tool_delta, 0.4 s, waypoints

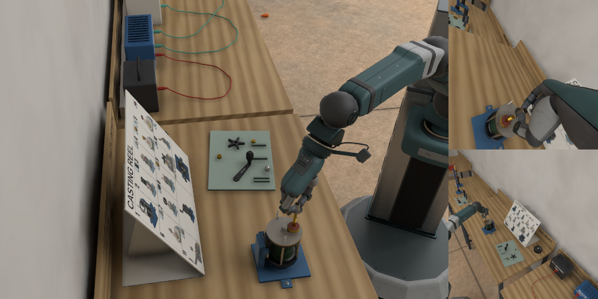R 157 784 690, 0 100 0, -77 0 -64, 1, tips 17 34 106, 18 57 108, 6 44 63. Base. Camera 969, 0 66 75, 100 0 0

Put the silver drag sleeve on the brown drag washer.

R500501502497499498499t500504498i501496498m500500500 B500500500
